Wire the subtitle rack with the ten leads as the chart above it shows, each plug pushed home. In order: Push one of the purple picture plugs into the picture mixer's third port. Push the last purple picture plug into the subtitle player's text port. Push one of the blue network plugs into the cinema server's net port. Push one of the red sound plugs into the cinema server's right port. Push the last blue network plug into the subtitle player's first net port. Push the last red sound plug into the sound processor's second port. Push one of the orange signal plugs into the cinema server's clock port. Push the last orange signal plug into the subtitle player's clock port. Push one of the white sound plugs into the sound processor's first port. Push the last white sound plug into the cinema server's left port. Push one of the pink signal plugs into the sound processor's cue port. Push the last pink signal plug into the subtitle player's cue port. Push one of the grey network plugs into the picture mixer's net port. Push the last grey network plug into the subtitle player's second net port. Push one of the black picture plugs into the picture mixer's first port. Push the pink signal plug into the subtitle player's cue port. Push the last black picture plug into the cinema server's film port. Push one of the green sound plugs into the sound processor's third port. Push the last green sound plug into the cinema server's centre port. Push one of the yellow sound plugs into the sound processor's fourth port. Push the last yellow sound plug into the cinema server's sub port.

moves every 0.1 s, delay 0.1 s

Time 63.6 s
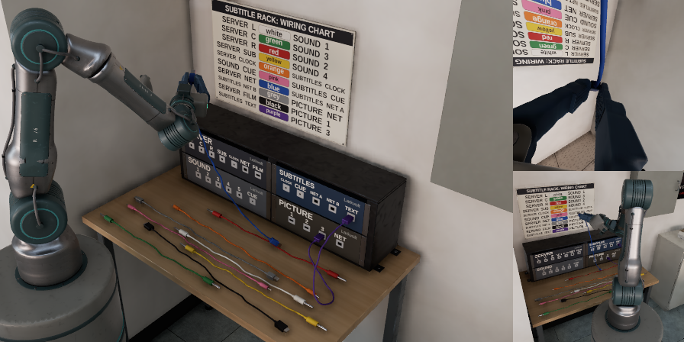C531 R456652627504489599401489503015e386596539

R522538496497509501500
R516551506496510501500
R510556512494510501500
R508556514493509501500
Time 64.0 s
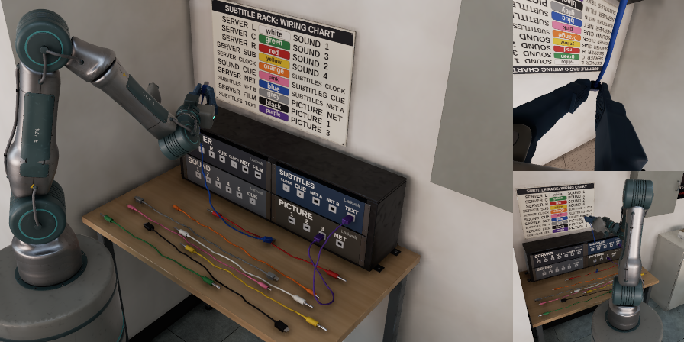C531 R464668626517494598402489516015e397599544

R508556514492508502500
R508557515492508503500
R507556516492509503500
R507555517491509503500
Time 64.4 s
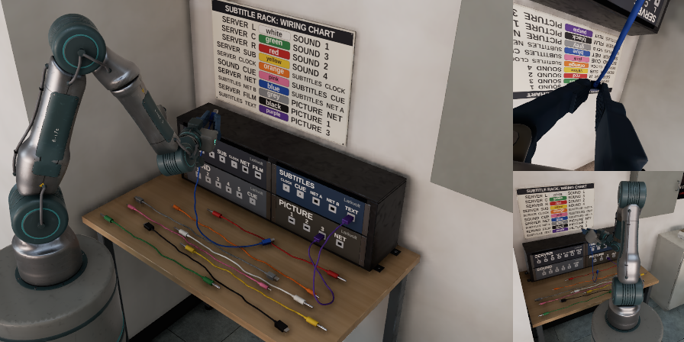C531 R468691633528504596405488529015e411605554

R508555518490509504500
R508555519489508504500
R509554519489508505500
R509554520488508506500
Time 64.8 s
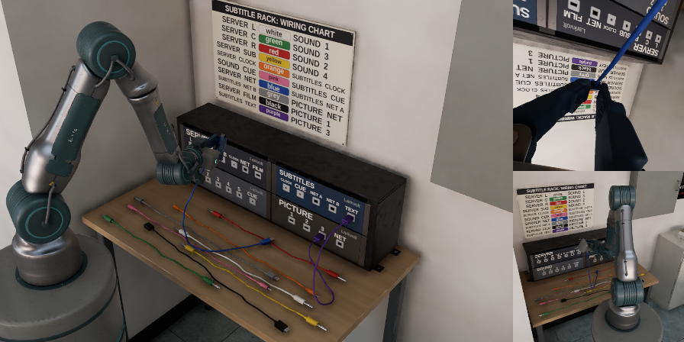C531 R472714640539519590410488541015e421613567

R510553521488508507500
R511552523488508507500
R513550525487508508500
R515545527487508509500
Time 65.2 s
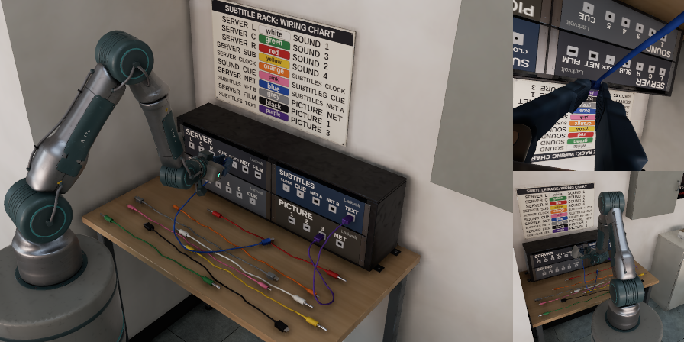C531 R477736649545537581416488553015e425623580

R515533525488507509500
R513520520490505507500
R508507511494503504500
hold
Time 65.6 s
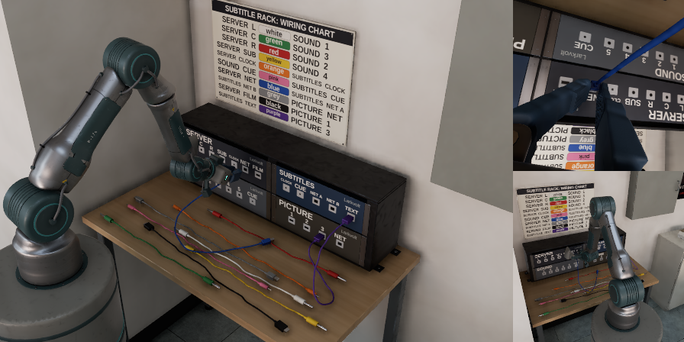C531 R483750659547553570422488561015e425627587

hold
hold
hold
hold
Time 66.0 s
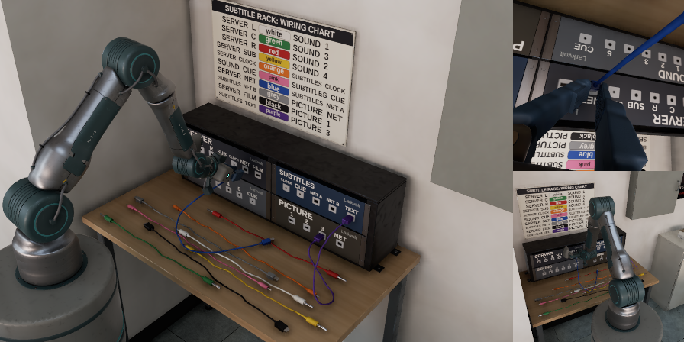C531 R483750659547554570422488562015e425627587

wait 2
R500498500
R501499501
R502499503
R503499504
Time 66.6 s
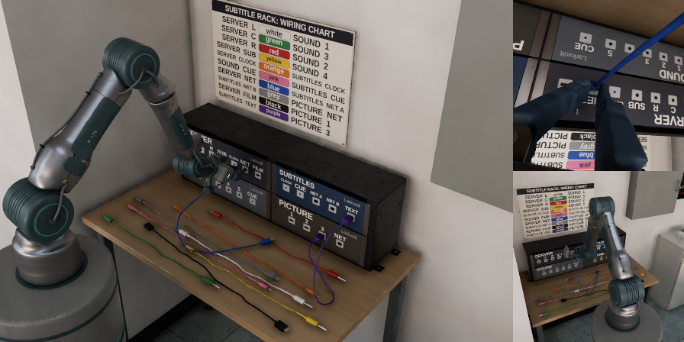C531 R484750659547554570422488562015e425627587

R503498505
R503498504
R502498504
R503498504
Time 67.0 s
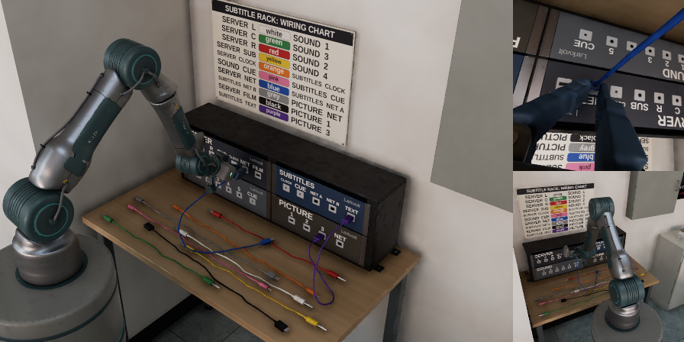C531 R485750662547554570422488562015e425628588

R503498503
hold
hold
R500498500
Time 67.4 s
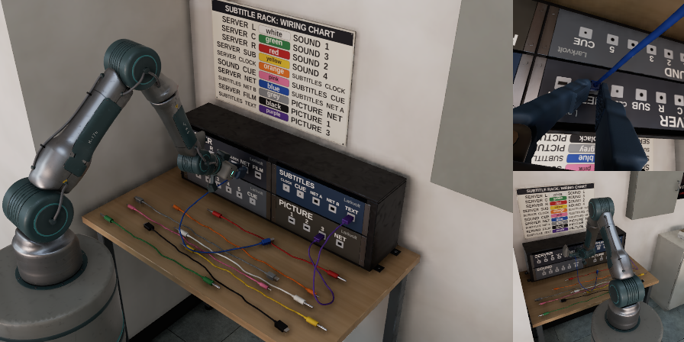C531 R486749662547554570422488562015e425628588

hold
R500498501
R502498502
R503498504
R505498506
R506497507
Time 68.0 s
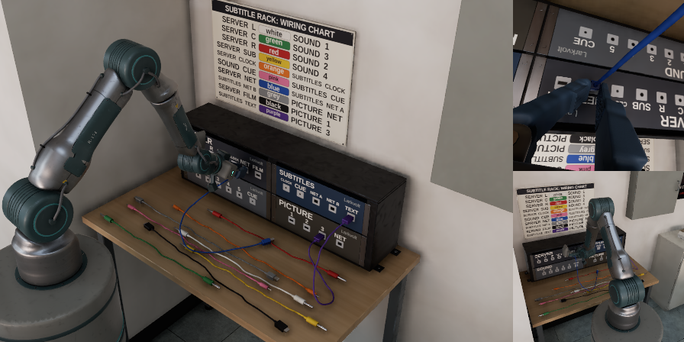C531 R487749663547555569423488562014e425629588

R506497508
hold
R505498506
hold
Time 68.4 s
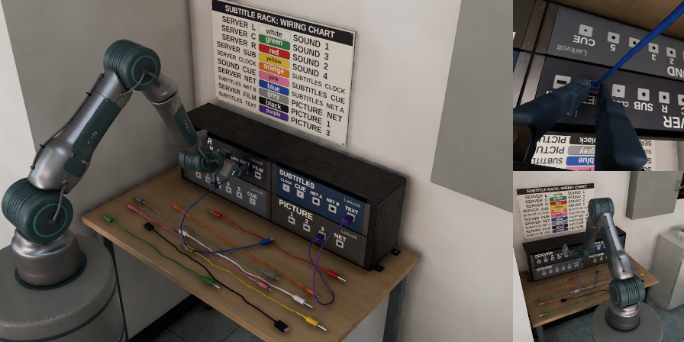C531 R487749664547555569423488562015e425629588

hold
R501498502501500499510
R498498500
hold
hold
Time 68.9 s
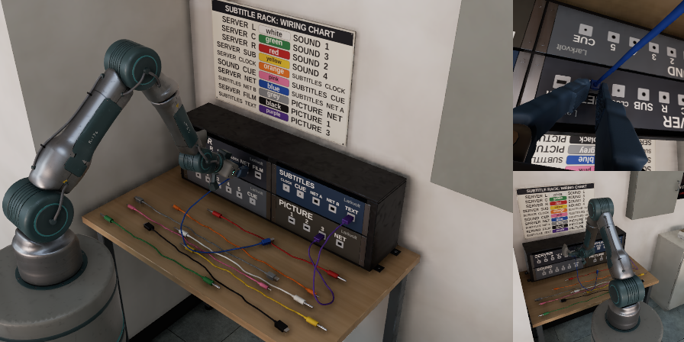C531 R487749664547555569423488562024e425629588

R498498498
R497497497501499500500
R491491492500493501500
R484485485498488502500
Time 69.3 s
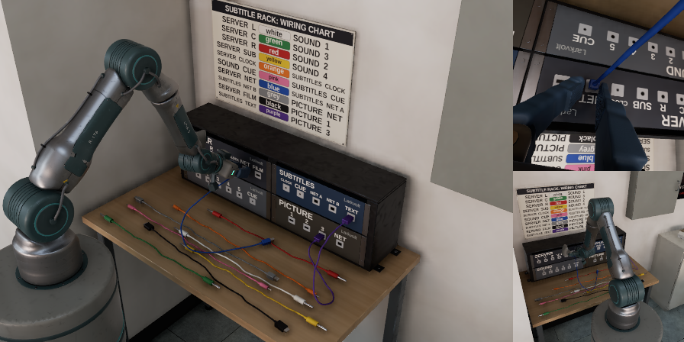C531 R486748663544554571420487559025e426628587

R476478474497484502500
R470475466497482502500
R467475460497480502500
R467478457496480502500
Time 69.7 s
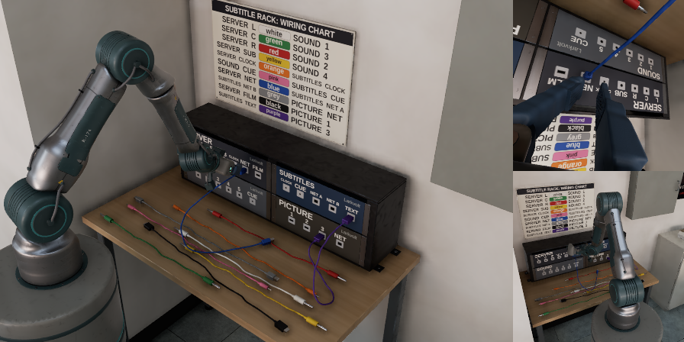C531 R475739651525558577409487539025e422617573

R468483455496480502500
R470487453496481502500
R475498452496481502500
R483510454495480502500
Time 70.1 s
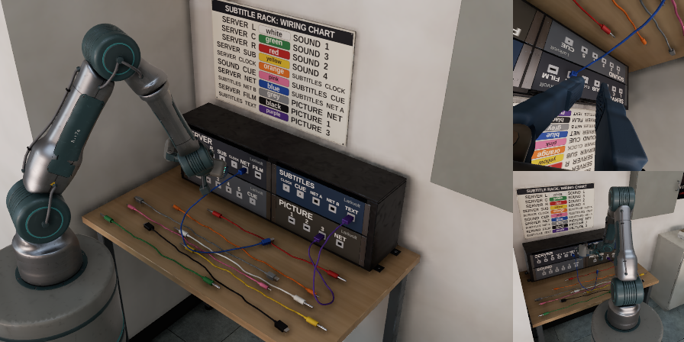C531 R464734632504562578402487515025e420611560

R497528468495480502500
R510542485495480501500
R517550502495481501500
R518549511496481500500
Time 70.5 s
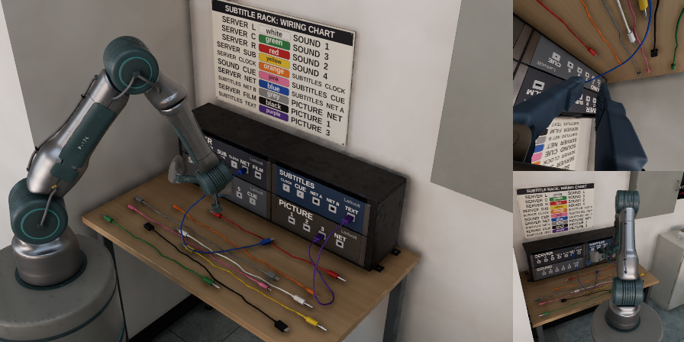C531 R466749625481566572402485489025e436622561

R516547515496481499500
R515546517496481499500
R514546519496482499500
R512546520496483499500
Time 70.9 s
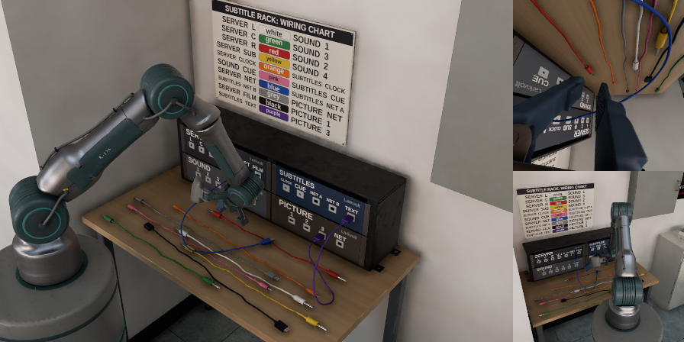C531 R473769631463570561409483463025e450643571

R506538517496485498500
R501528512497488498500
R498513506499493498500
R498504501
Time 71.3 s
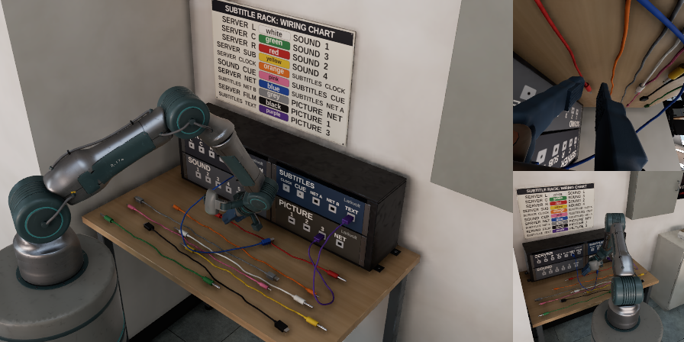C531 R475782637453573550416483448025e455657578

hold
hold
hold
hold
hold
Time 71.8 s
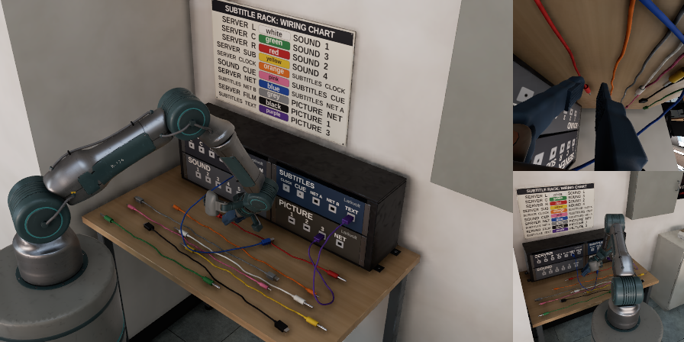C531 R475782637454573551416483448025e455657578

hold
R495500509503500502500
R491502519506501503500
R488504526508501504500
R487504528508501505500
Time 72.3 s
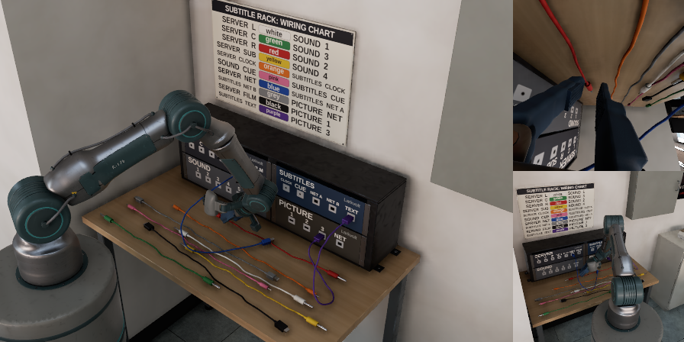C531 R472783643452568556416484448025e455660581

R486503528509501505500
R484504527509501505500
R484503524508501505500
R485505519507501504500
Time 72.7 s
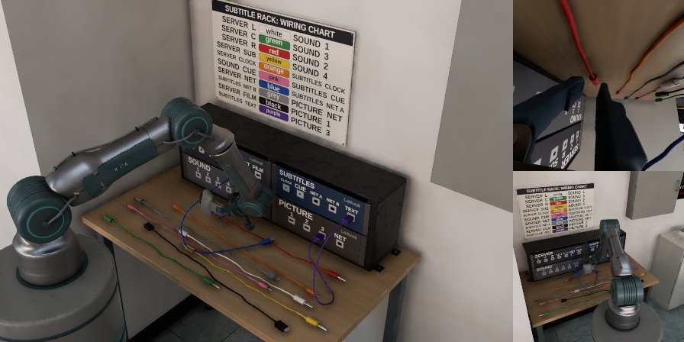C531 R467785654448558563417483447025e455668586

R490508510505501503500
R496511503
R499509499
R499505500
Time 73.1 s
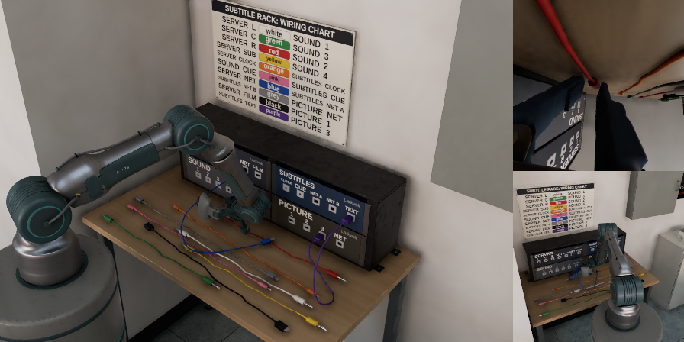C531 R465789657447553566417484447024e456673588

hold
hold
hold
R498502499499500500485
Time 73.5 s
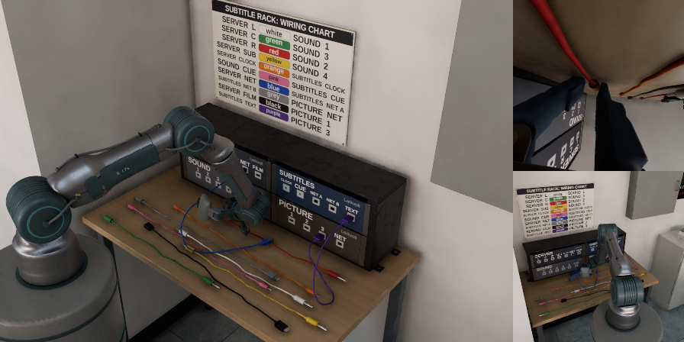C531 R465789657447553566417484447024e456673588

hold
hold
hold
hold
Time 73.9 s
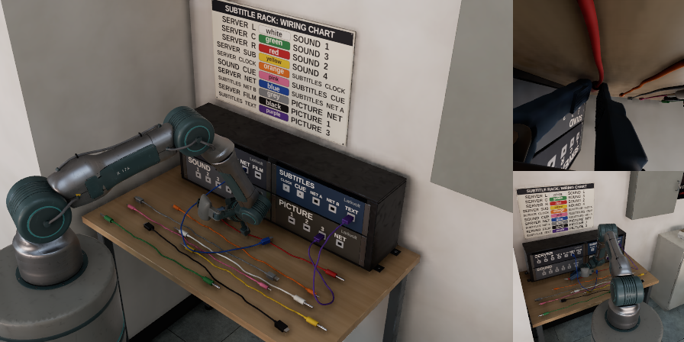C531 R465789657447553566417484447013e456673588

R498500499500500500494
hold
hold
R501496494
